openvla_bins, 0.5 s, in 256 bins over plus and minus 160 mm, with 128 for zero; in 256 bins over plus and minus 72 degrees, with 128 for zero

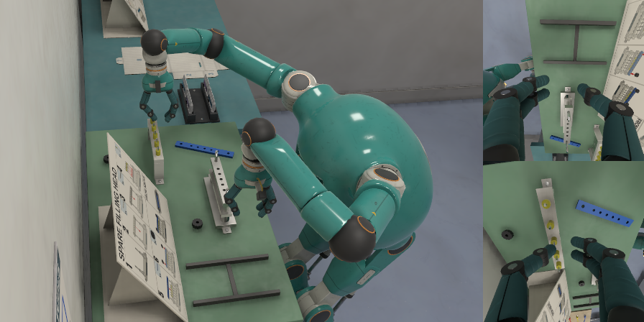R -241 -135 1735, 0 82 57, 99 -9 13, 22, tips 0 -20 145, 12 19 147, -12 19 147. L 18 118 1413, -8 75 65, -98 6 -20, 42, tips 0 30 146, 12 -29 147, -12 -29 147. Base. Camera 1202, 8 -75 -65

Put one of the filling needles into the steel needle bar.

123 173 87 137 99 113 45 128 128 128 128 128 128 128 128 128 128 128 128 128 128 128 85 128 128 128 128 128 128 128 128 128 128 128 128
